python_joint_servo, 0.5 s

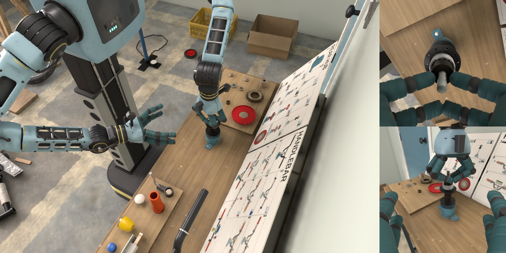R joints -38 65 -25 124 26 22 91, 320 -134 173, 63 76 -17, 77 -64 -1, 112, tips 19 -66 131, 19 66 131, -19 66 131, -19 -66 131. L joints 83 6 -110 81 -93 68 53, 433 -33 136, -1 -1 -100, 92 -39 -1, 14, tips 19 15 109, 19 -16 109, -19 -7 105, -19 7 105. Torso joints 822. Base. Camera 706 -572 905, -33 51 -80, 88 48 -7
right.servo_j([-0.664, 1.128, -0.432, 2.159, 0.459, 0.380, 1.590])
right.gripper.move(0.112)
right.move_thumb(0.019, -0.066, 0.131)
right.move_index(0.019, 0.066, 0.131)
right.move_middle(-0.019, 0.066, 0.131)
right.move_ring(-0.019, -0.066, 0.131)
left.servo_j([1.457, 0.108, -1.921, 1.416, -1.617, 1.190, 0.933])
left.gripper.move(0.014)
left.move_thumb(0.019, 0.015, 0.109)
left.move_index(0.019, -0.016, 0.109)
left.move_middle(-0.019, -0.007, 0.105)
left.move_ring(-0.019, 0.007, 0.105)
torso.move(0.822)
base.move(0.000, 0.000, 0.000)

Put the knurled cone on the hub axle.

right.servo_j([-0.659, 1.127, -0.437, 2.156, 0.457, 0.381, 1.592])
left.servo_j([1.491, 0.158, -1.965, 1.513, -1.625, 1.173, -0.275])
left.gripper.move(0.000)
left.move_thumb(0.019, 0.009, 0.106)
left.move_index(0.019, -0.006, 0.103)
left.move_middle(-0.019, -0.005, 0.105)
left.move_ring(-0.019, 0.005, 0.104)
torso.move(0.823)
